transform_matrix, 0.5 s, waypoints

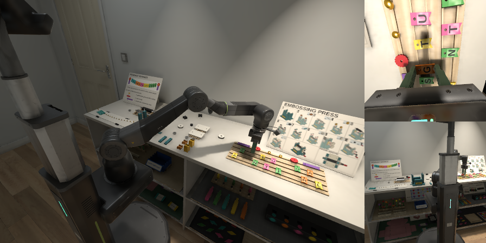R 556 -559 57, 0 0 -100, -100 -1 0, 45. Base. Camera -311 -594 654, 75 45 -49, 52 -85 1
matrix: 0.007 -1.000 -0.004 0.556 -1.000 -0.007 0.001 -0.559 -0.001 0.004 -1.000 0.057; gripper: 0.045
base: 0.000 0.000 0.000

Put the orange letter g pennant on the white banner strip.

matrix: 0.007 -1.000 0.001 0.537 -1.000 -0.007 -0.004 -0.384 0.004 -0.001 -1.000 0.100; gripper: 0.035
